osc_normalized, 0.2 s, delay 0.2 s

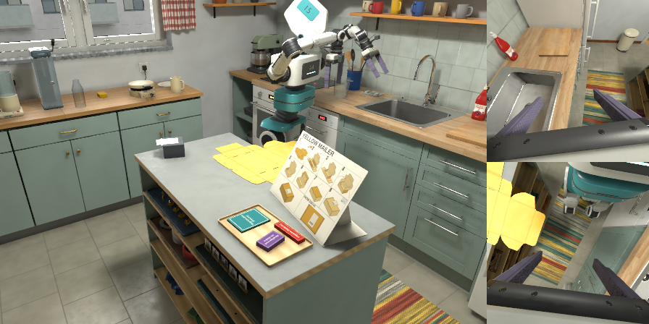R 356 -114 328, 0 0 -100, 0 100 0, 128. L 494 239 346, 61 0 -79, 0 -100 0, 128. Base. Camera 1281 -1999 808, -58 69 -43, 77 64 0

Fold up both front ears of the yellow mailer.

[0.000, 0.000, 0.000, 0.000, 0.000, 0.000, -1.00, 0.000, 0.000, 0.000, 0.000, 0.000, 0.000, -1.00, 0.302, -0.020, -0.155]
